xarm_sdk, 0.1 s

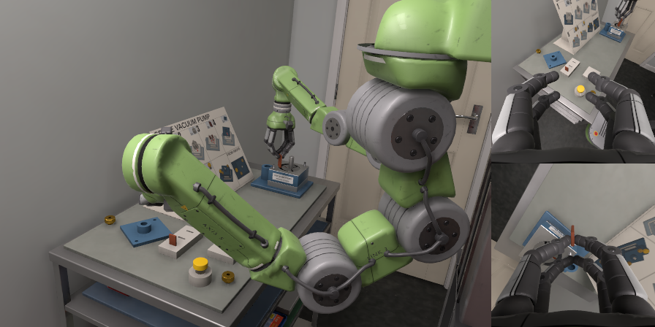R 514 -470 171, 0 1 -100, 72 69 1, 0, tips 19 -8 146, 18 8 147, -18 6 145, -18 -5 145. L 458 201 301, 43 -71 -56, -84 -54 5, 43, tips 18 30 146, 18 -30 147, -18 -30 147, -18 30 147. Base. Camera 25 784 644, 41 -84 -36, -89 -46 5
right.set_servo_cartesian([513.7, -470.1, 171.1, 179.6, -0.4, 133.6])
right.set_gripper_position(0)
right.move_thumb(18.6, -8.2, 146.4)
right.move_index(18.4, 7.8, 146.6)
right.move_middle(-18.4, 6.0, 145.4)
right.move_ring(-18.4, -5.4, 145.5)
left.set_servo_cartesian([457.6, 201.2, 301.3, 175.1, -56.1, -53.1])
left.set_gripper_position(292)
left.move_thumb(18.4, 29.8, 146.4)
left.move_index(18.4, -29.6, 146.6)
left.move_middle(-18.4, -29.6, 146.6)
left.move_ring(-18.4, 29.6, 146.6)
base.move(0.0, 0.0, 0.0)

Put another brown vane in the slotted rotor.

right.set_servo_cartesian([500.0, -524.4, 170.7, 180.2, -0.4, 127.8])
right.move_thumb(18.5, 1.6, 142.0)
right.move_index(18.4, -6.3, 139.9)
right.move_middle(-18.4, -5.0, 140.5)
right.move_ring(-18.4, 5.4, 140.6)
left.set_servo_cartesian([457.2, 200.6, 301.2, 175.2, -56.2, -53.2])
left.set_gripper_position(294)
left.move_thumb(18.4, 30.0, 146.5)
left.move_index(18.4, -29.9, 146.6)
left.move_middle(-18.4, -29.9, 146.6)
left.move_ring(-18.4, 29.9, 146.6)
